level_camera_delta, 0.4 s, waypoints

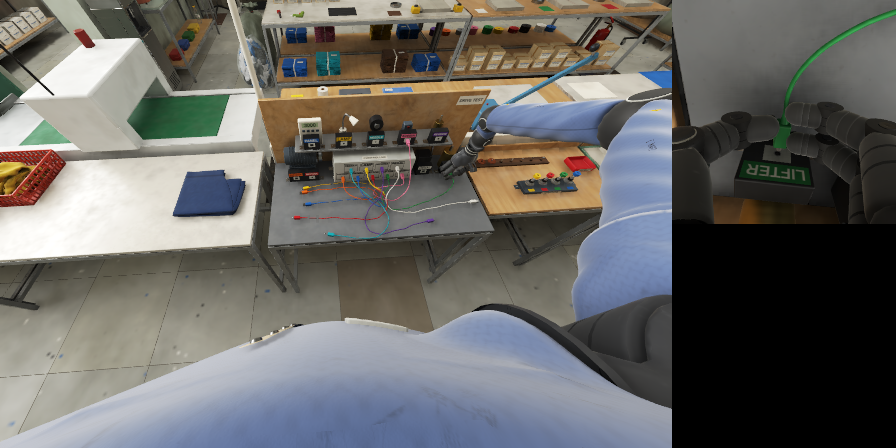R 580 851 804, -2 99 14, -98 0 -17, 5, tips 0 -16 159, 15 10 159, -15 13 160. Base. Camera 878, 0 85 52, 100 1 0

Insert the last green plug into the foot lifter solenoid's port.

R500503504503500501495t500515491i500490494m500487494 B500500500
